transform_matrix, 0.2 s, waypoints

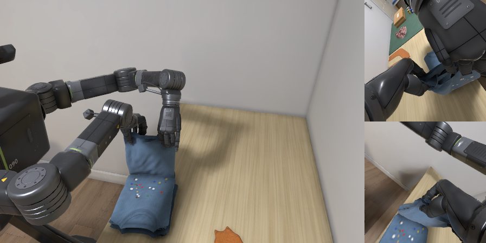R 385 190 208, 0 12 -99, -7 99 12, 3, tips 13 31 125, 22 48 125, 6 50 127, -13 48 122, -28 49 109. L 515 186 206, -1 11 -99, -7 99 11, 1, tips 18 -34 124, 21 -51 126, 5 -49 126, -12 -47 121, -27 -87 110. Base. Camera 723 -569 791, -16 83 -54, 98 19 -1
right matrix: -0.998 -0.066 -0.004 0.385 -0.066 0.990 0.123 0.190 -0.004 0.123 -0.992 0.208; gripper: 0.003; thumb: 0.013 0.031 0.125; index: 0.022 0.048 0.125; middle: 0.006 0.050 0.127; ring: -0.013 0.048 0.122; little: -0.028 0.049 0.109
left matrix: -0.997 -0.074 -0.010 0.515 -0.074 0.991 0.113 0.186 0.001 0.114 -0.994 0.206; gripper: 0.001; thumb: 0.018 -0.034 0.124; index: 0.021 -0.051 0.126; middle: 0.005 -0.049 0.126; ring: -0.012 -0.047 0.121; little: -0.027 -0.087 0.110
base: 0.000 0.000 0.000

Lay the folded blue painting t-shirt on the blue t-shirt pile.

right matrix: -0.998 -0.066 -0.006 0.389 -0.066 0.989 0.133 0.170 -0.002 0.133 -0.991 0.208; gripper: 0.000; thumb: 0.020 0.072 0.105; index: 0.018 0.027 0.114; middle: 0.005 0.036 0.119; ring: -0.013 0.047 0.121
left matrix: -0.997 -0.073 -0.013 0.519 -0.074 0.983 0.169 0.166 0.000 0.170 -0.986 0.201; gripper: 0.000; thumb: 0.021 -0.071 0.105; index: 0.018 -0.027 0.114; middle: 0.005 -0.038 0.119; little: -0.028 -0.088 0.110
base: -0.001 -0.001 -0.001
